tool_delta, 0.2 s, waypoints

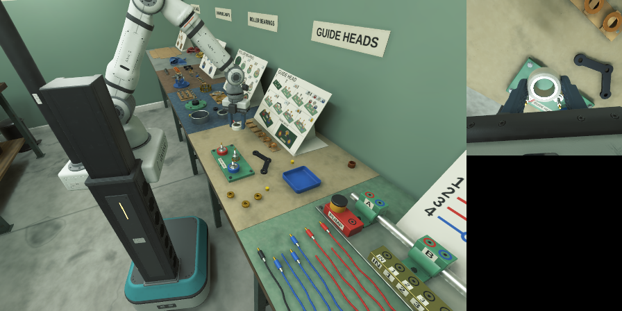R -12 505 911, 0 100 -1, 90 0 -43, 49. Base. Camera 637, -4 59 80, 100 6 0

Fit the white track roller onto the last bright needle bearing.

R478512501500500518489 B500500500
